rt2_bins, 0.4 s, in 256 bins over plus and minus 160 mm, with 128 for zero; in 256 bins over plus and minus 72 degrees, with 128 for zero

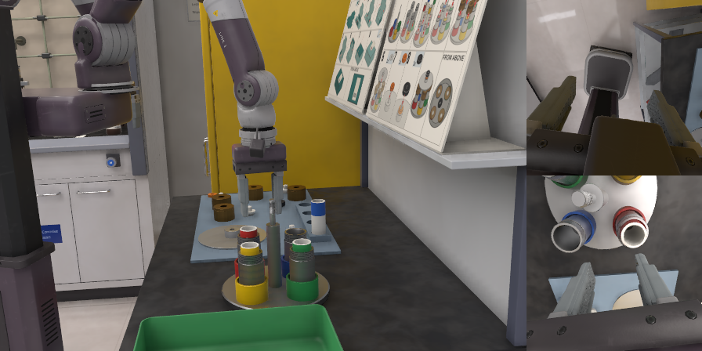R -61 -567 140, 0 0 -100, -45 89 0, 52. L 412 5 232, 0 0 -100, 0 -100 0, 94. Base. Camera -1024 -873 442, 93 29 -23, 29 -96 -4

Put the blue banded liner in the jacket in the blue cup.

0 199 105 127 128 128 128 113 128 128 128 128 128 128 0 128 128 128
